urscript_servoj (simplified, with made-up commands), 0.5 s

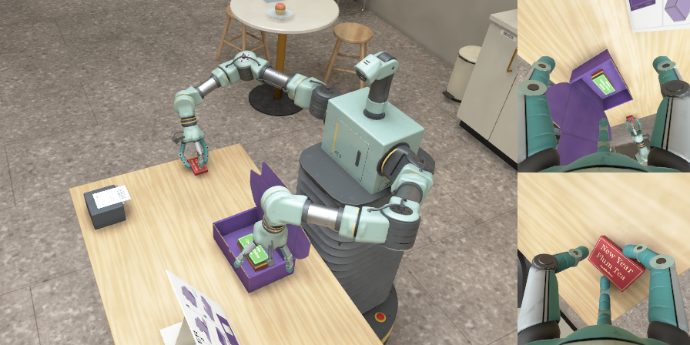R joints 95 77 -115 81 -76 80 -116, 431 -460 837, 5 50 -86, -8 -86 -51, 59, tips 0 -34 146, 33 21 148, -33 22 148. L joints 115 38 -107 89 -91 96 17, 532 176 1033, 0 -21 -98, 100 -4 0, 142, tips 0 82 146, 71 -41 147, -71 -41 146. Torso joints 317. Base. Camera 1046 906 2127, -41 -62 -67, -85 52 4
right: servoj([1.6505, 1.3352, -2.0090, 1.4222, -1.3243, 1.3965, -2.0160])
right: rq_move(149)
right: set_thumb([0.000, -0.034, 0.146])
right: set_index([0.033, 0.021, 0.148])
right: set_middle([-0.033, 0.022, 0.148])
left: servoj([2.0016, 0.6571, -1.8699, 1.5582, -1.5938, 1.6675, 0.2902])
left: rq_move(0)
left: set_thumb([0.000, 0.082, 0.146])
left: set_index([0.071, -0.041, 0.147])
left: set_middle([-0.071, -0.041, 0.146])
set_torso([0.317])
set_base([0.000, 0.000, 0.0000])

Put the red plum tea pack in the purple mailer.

right: servoj([1.8014, 1.3709, -1.9573, 1.4646, -1.4511, 1.6077, -1.9787])
right: rq_move(178)
right: set_thumb([0.000, -0.034, 0.147])
right: set_index([0.022, 0.017, 0.145])
right: set_middle([-0.022, 0.017, 0.145])
left: set_middle([-0.070, -0.041, 0.147])
